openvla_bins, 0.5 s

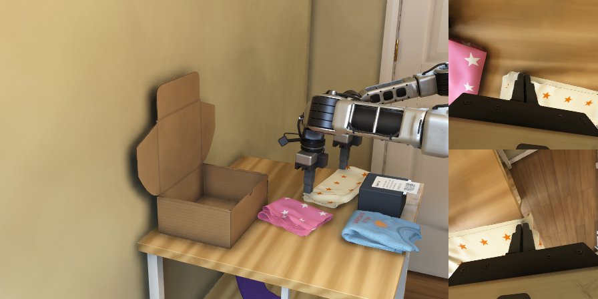R 380 49 1717, -3 93 36, 56 -28 78, 2. L 242 112 1548, -3 93 36, 55 -28 78, 2. Base. Camera 652, 0 -94 -34

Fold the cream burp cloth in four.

129 132 133 124 130 121 42 125 133 129 122 130 122 42 128 128 128
